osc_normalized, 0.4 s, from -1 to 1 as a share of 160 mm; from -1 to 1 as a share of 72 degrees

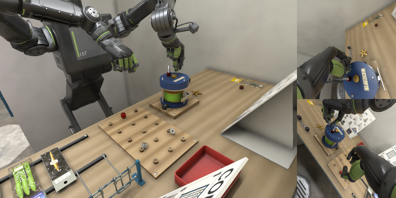R 384 -8 174, -1 1 -100, 91 42 0, 13, tips 18 27 106, 18 67 108, 6 43 74, -10 40 66, -22 39 60. L 466 201 159, 0 0 -100, 33 -94 0, 8, tips 15 -35 124, 23 -56 124, 6 -58 124, -10 -43 56, -22 -42 51. Base. Camera 919 -343 408, -67 55 -49, 66 75 -7

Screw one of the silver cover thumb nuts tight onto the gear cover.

[0.000, 0.000, 0.000, 0.000, 0.000, 0.000, 0.72, 0.000, 0.000, 0.000, 0.000, 0.000, 0.000, 0.000, 0.000, 0.000, 0.000, 0.000, 0.000, 0.000, 0.000, 0.000, 0.003, 0.002, -0.012, 0.000, 0.000, 0.000, 1.00, 0.000, 0.000, 0.000, 0.000, 0.000, 0.000, 0.000, 0.000, 0.000, 0.000, 0.000, 0.000, 0.000, 0.000, 0.000, 0.000, 0.000, 0.000]
